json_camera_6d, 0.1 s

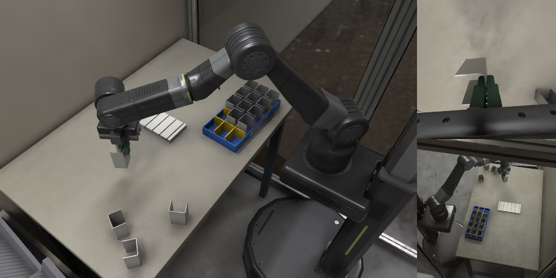R -254 34 1046, -1 66 75, 100 5 -4, 2. Base. Camera 960, 0 -66 -75
{"arm": {"position": [-0.254, 0.034, 1.046], "rotation": [0.065, -0.751, 0.658, 0.998, 0.053, -0.039], "gripper": 0.002}, "base": [0.000, 0.000, 0.000]}

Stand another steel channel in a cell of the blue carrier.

{"arm": {"position": [-0.216, -0.010, 1.049], "rotation": [-0.246, -0.730, 0.638, 0.969, -0.182, 0.166], "gripper": 0.000}, "base": [0.000, 0.000, 0.000]}
